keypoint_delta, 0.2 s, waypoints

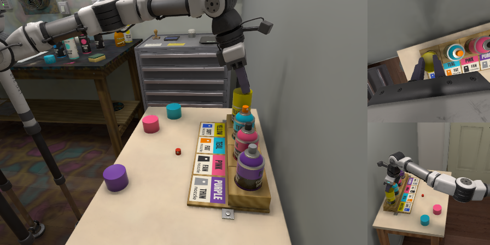R 155 244 571, 33 94 -7, -21 0 -98, 22. Camera 1248, -3 52 85, 100 6 0

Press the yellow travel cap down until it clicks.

R503505499496502502496502502
